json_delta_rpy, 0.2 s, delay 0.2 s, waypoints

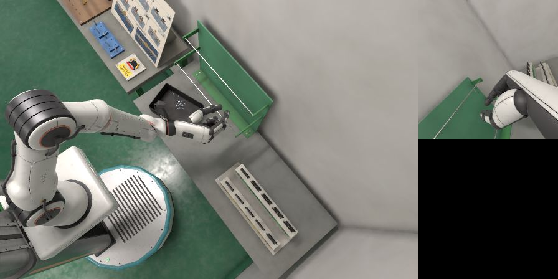R 710 -70 262, 95 11 -28, 13 -99 6, 3, tips 21 48 177, 22 84 179, 9 62 105, -14 57 94, -30 56 85. Base. Camera 434 -340 1186, 18 22 -96, 79 -61 0

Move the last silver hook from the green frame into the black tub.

{"arm": {"position": {"x": 14.5, "y": -36.6, "z": 19.5}, "rotation": {"roll": 3.5, "pitch": -6.9, "yaw": -7.8}, "grip": 0.03, "thumb": {"thumb_x": 0.1, "thumb_y": -0.7, "thumb_z": 0.0}, "index": {"index_x": 0.2, "index_y": -1.0, "index_z": 0.2}, "middle": {"middle_x": 0.0, "middle_y": -0.1, "middle_z": 0.0}, "ring": {"ring_x": 0.0, "ring_y": -0.1, "ring_z": -0.1}, "little": {"little_x": 0.3, "little_y": 0.0, "little_z": 0.1}}, "base": {"forward": 0.1, "left": -0.3, "turn_left": 0.0}}
